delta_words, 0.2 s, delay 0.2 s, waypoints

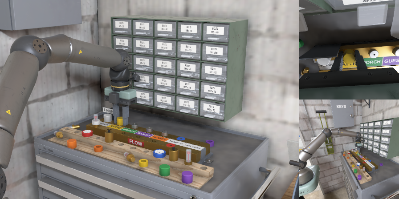R -103 451 1267, 0 100 1, 83 0 -56, 29. Camera 493, 0 28 96, 100 0 0

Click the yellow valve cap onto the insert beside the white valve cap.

R up 2 tipaway 0 open 10
